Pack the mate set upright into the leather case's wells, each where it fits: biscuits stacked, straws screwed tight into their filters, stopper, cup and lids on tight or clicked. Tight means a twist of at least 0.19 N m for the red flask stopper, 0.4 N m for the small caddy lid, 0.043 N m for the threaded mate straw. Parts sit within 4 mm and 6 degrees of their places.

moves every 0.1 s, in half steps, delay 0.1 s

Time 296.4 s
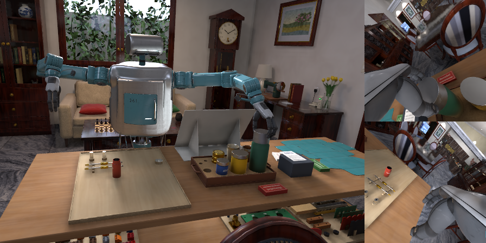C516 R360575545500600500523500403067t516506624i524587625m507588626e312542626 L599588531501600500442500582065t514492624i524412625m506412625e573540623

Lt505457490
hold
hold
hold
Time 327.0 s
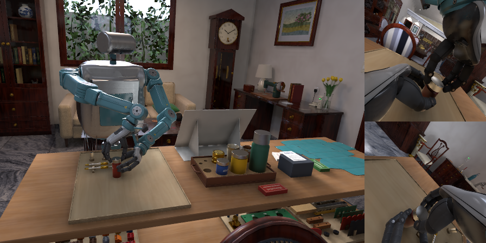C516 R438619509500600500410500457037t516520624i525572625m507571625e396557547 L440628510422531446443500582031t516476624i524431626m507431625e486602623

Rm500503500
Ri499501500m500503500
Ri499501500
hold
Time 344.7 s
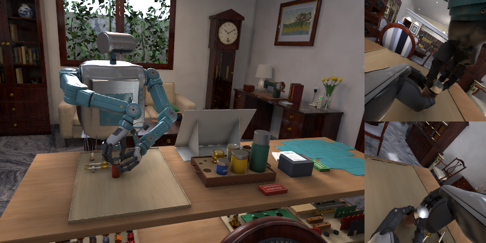C516 R438620509500600499432499426029t519525624i524570625m505569624e386557541 L441628510421531447444500583028t515475624i523431626m506432625e487602622

R500502500502448499500t505536485i497478493m500486495 Lm500517493
R503502500502458499500 Lt503481495i499511497m500509497
R504502502502478499500t499535486i498477493m501488495 Lt499500500i499500500m499500500
Rt496535486 Lt498501500i499499500m499499500
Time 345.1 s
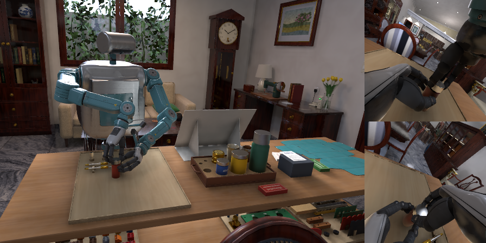C516 R437620508500600499458499409028t527526623i522571625m504566624e378555537 L441628510422531446443500582028t517475624i523431626m506433625e487602623

Lt499501500i499498500m500498500
Rt494534486 Lt499501499i500498500m500498500
Lt499502499i500498500m500497500
R501502502t494535486 Lt499508499i501492499m500491500
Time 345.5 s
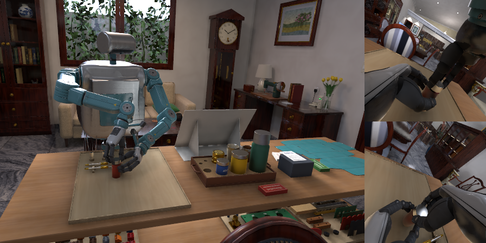C516 R438620509500600499459499409028t525526624i523571625m505567624e377555537 L441628510422531445443500582034t515478624i522428626m506430625e486602623

Lt500509500i501489499m501487500
Lt500506501i501494500m501492501
Li501499500m500498500
Rt498535486m501485494
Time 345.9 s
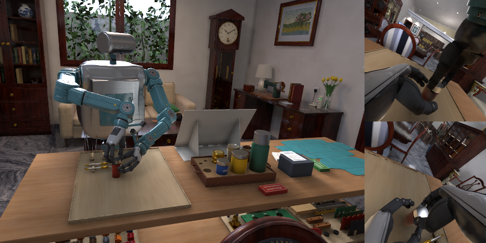C516 R438620509500600500459500409029t520525624i523571625m505568624e377555537 L440628510422531446443500582053t515486624i523419625m506419625e486602623

hold
Lm500501500
hold
hold
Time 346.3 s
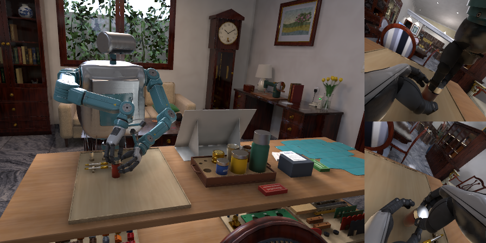C516 R438620509500600500459500409030t516525624i524570625m506569625e377555537 L440628510422531446443500582051t515486625i524420625m506420625e486602623

hold
Ri497479493 L520492515
L542482531
L558466550500500497500e580476543
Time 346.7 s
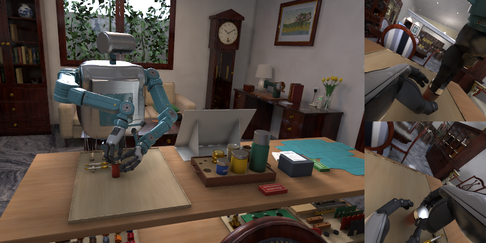C516 R438620509500600500459500409030t516525624i524570625m506569625e377555537 L443627512422531446443500582051t515486625i524420625m506421625e488602624

L557448562504502495500e597458549
L554426575508504487500e611426546
L545412583515508480500e613394542
L541404589517508473500e606368538
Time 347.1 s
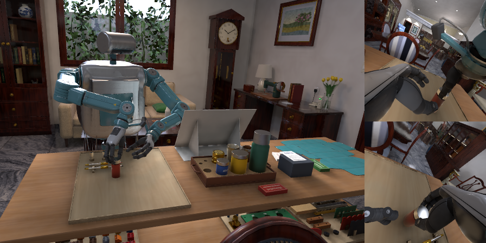C516 R438620509500600500459500409030t516525624i524570625m506569625e377555537 L454615525424538448444501583051t515486625i524420625m506421625e507594634

L540404590521508470500
L541406589520510469500
R500498500 L546406588520510469500
R500482500 L550406587521510468500
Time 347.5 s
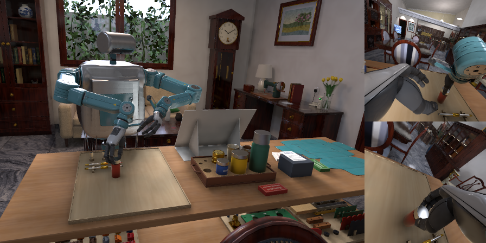C516 R438620509500600500459500409030t515525624i524570625m506569625e377555537 L463596544432559458448501585051t515486625i524420625m506421625e525567642

R500460500t501533487i498481494m500486495 L552408586521510468500
R500440500t500526492i498485496m500489497e496464498 L555410584518510467500
R500432500t501525492e499458498 L559412583518510467500
R500438500t503527491i498484496m500487496 L567414580518508467500
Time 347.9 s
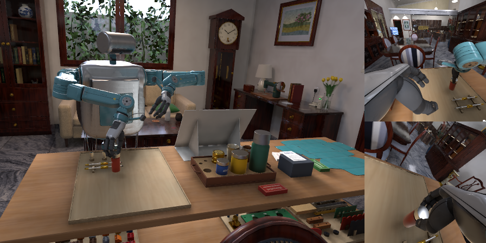C516 R438611509500600500459500409030t513525624i524570625m506570625e376551537 L475578562445578470453501588051t515486625i524420625m506421625e531545657

R502454499t505531489i498483495m500485494 L573420578518510467500
R502474499t505534487i497481494m500483493 L581426575517510466500
Rt506536486i496480494 L588430572517510466500
L598440568517508466500
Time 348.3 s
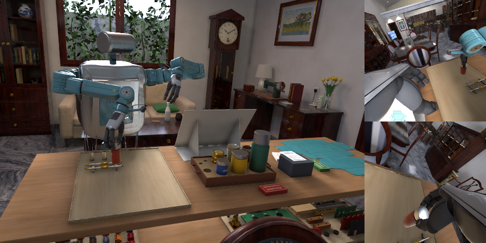C516 R438603509500600500459500409030t513525624i524570625m506570625e376546537 L491563579464592483458501591051t515486625i524420625m506421625e530536672

L603450562516508467500e493492542
L610464554514508465500e492492537
L611478546514508465500e495500528
L603498534512506472500
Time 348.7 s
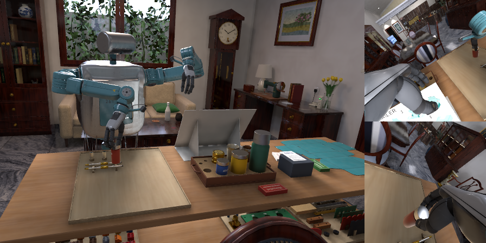C516 R438603509500600500459500409030t513525624i524570625m506570625e376546537 L513554592486599494463501593051t515486625i524420625m506421625e529535682

L590514522509506479500
L567528514505504487500
L542534507
L521524502500500497500
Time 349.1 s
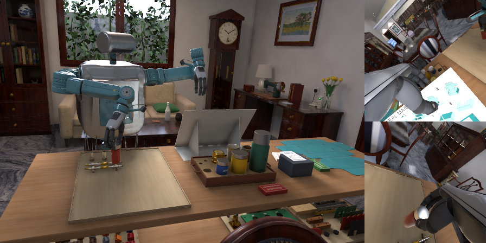C516 R438603509500600500459500409030t513525624i524570625m506570625e376545537 L530558596499600500467500594051t515486625i524420625m506421625e529538686

hold
Rt507536485
hold
hold
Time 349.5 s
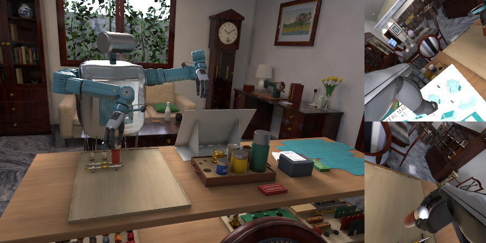C516 R438603509500600500459500409030t515525624i524570625m506570625e376545537 L532560596500600500467500594051t515486625i524420625m506421625e529539687

hold
hold
Rt503535486i497478493 B500501500
B500502500
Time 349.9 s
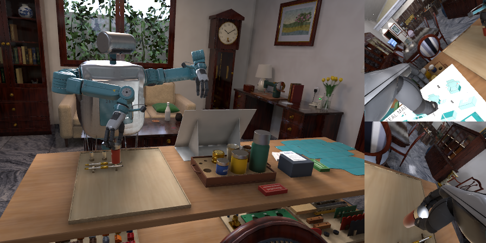C516 R438603509500600500459500409030t517525624i524571626m506570625e376545537 L532560596500600500467500594051t515486625i524420625m506421625e529539687

B501503500
B501504500
B501506500
B502507500
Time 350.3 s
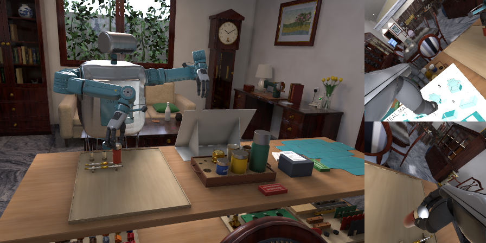C516 R439603509500600500459500409030t516525624i523570626m506569625e377545537 L533560597500600500467500594051t515486625i524420625m506421625e530539687

B502508500
B502509500
B502509500
B502509500
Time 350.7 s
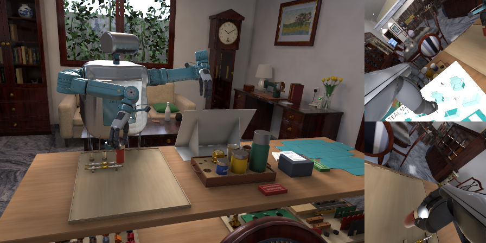C516 R443603510500600500459500409030t516525624i523570626m506569625e380545538 L537560598500600500467500594051t515486625i524420625m506421625e533539688

B502510500
B503510500
B503509500
Rt502535486 B502509500
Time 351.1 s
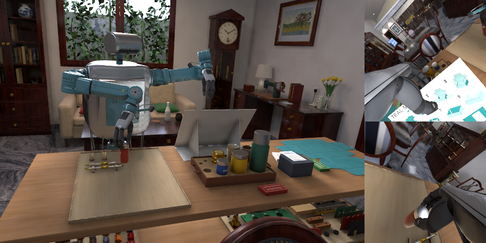C516 R447603512500600500459500409030t516525624i523570626m506569625e385545539 L541560599500600500467500594051t515486625i524420625m506421625e537539689

B502508500
B501507500
R500500500 B501505500
B501504500
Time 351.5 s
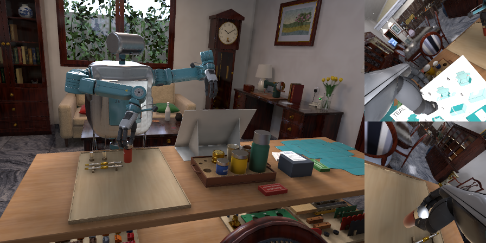C516 R451603513500600500459500409030t515525624i523570626m506570625e388545540 L544560600500600500467500594051t515486625i524420625m506421625e541539690

hold
B500501500
B500501500
B501502500
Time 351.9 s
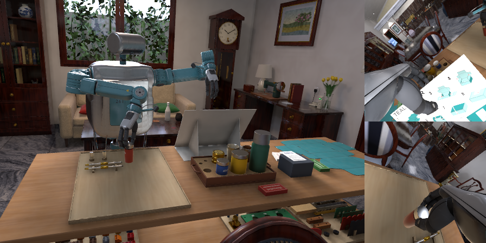C516 R451603513500600500459500409030t515525624i523570626m506570625e389545541 L545560600500600500467500594051t515486625i524420625m506421625e542539691

B501504500
B501506500
B501507500
B502507501
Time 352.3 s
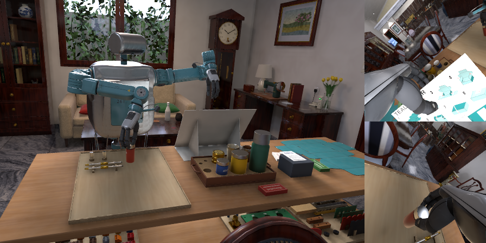C516 R453603513500600500459500409030t515525624i523570626m506570625e391545541 L547560601500600500467500594051t515486625i524420625m506421625e544539691

B502508501
B502509500
B503510500
B503510500
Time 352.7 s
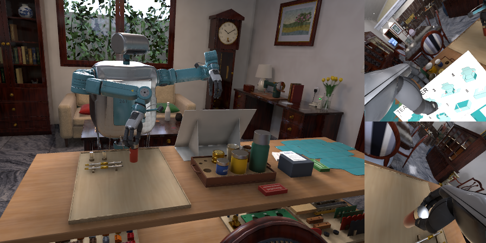C516 R457603515500600500459500409030t515525624i523570626m506570625e394545542 L551560602500600500467500594051t515486625i524420625m506421625e547539693

B502510500
B502509500
L498500501 B502509500
B502508500
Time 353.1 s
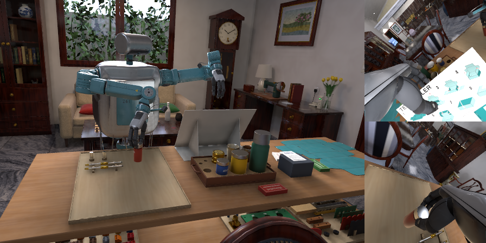C516 R461603516500600500459500409030t515525624i523570626m506570625e399545543 L555560604500600500466500594051t515486625i524420625m506421625e551539694

B502507500
B501505500
B501504500
hold
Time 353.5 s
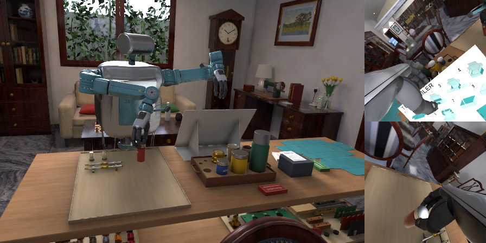C516 R464603517500600500459500409030t515525624i523570626m506570625e402545544 L558560604500600500466500594051t515486625i524420625m506421625e555539695

hold
B500501500
B500503500
B501504500
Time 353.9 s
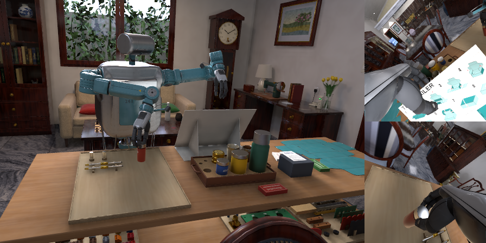C516 R464603517500600500459500409030t515525624i523570626m506570625e402545545 L558560604500600500466500594051t515486625i524420625m506421625e555539695

B501505500
B502507500
B502508500
B502509500
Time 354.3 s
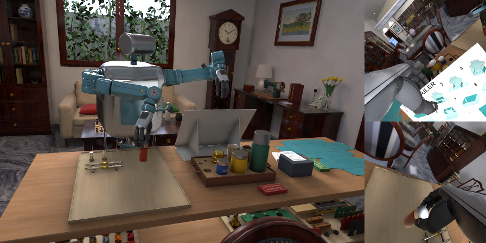C516 R467603517500600500459500409030t515525624i523570626m506570625e405545545 L561560605500600500466500594051t515486625i524420625m506421625e557539696

B502509500
B502510500
B502510500
B502510500
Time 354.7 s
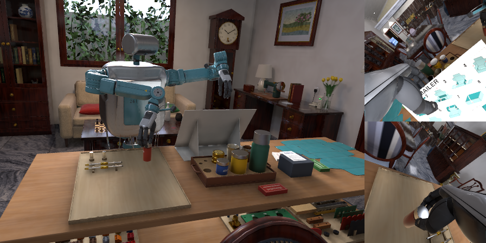C516 R471603519500600500459500409030t515525624i523570626m506570625e409545546 L565560606500600500466500594051t515486625i524420625m506421625e561539697

B503509501
B502508501
B502507500
B502507500
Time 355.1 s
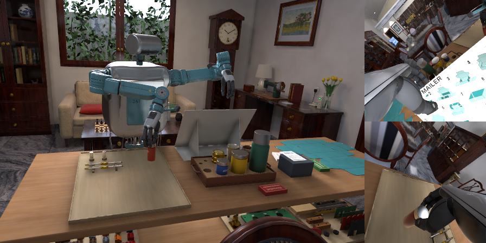C516 R475603520500600500459500409030t515525624i523570626m506570625e413545548 L569560608500600500466500594051t515486625i524420625m506421625e565539698

B501506500
B501504500
Rt502535486i498479493
B500501500
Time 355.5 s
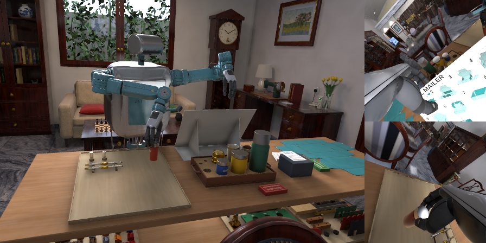C516 R478603521500600500459500409030t515525624i523570626m506570625e415545548 L571560609500600499466500594051t515486625i524420625m506421625e568539699

hold
B501502500
B501504500
B501506500
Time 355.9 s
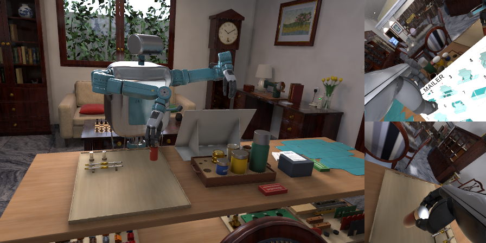C516 R478603521500600500459500409030t513525624i525570625m506570625e416545548 L571560609500600500466500594051t515486625i524420625m506421625e568539699

B502507500
B502508500
B502509500
Rt506535486 B502509500
